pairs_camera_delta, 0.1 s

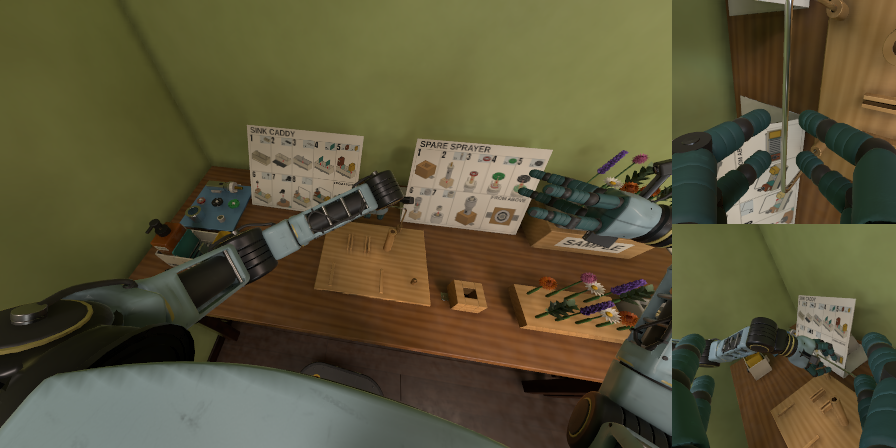R 347 -56 385, -84 -39 38, 52 -36 78, 112, tips 19 -66 131, 19 66 131, -19 66 131, -19 -66 131. L 118 -65 696, 8 2 100, -11 99 -2, 20, tips 18 18 131, 19 -18 131, -19 -18 131, -19 18 131. Base. Camera 697, 0 -60 -80

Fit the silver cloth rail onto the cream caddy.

R: position x=-1 y=+0 z=+0 rotation rx=+0.1 ry=+0.0 rz=-0.1 | L: position x=+6 y=-1 z=+0 rotation rx=-0.3 ry=+0.7 rz=+0.9 grip=+1 thumb thumb_x=+0 thumb_y=+0 thumb_z=+0 index index_x=+0 index_y=-1 index_z=+0 middle middle_x=+0 middle_y=+0 middle_z=+0 ring ring_x=+0 ring_y=+0 ring_z=+0 | base forward=+0 left=+0 turn_left=+0.0
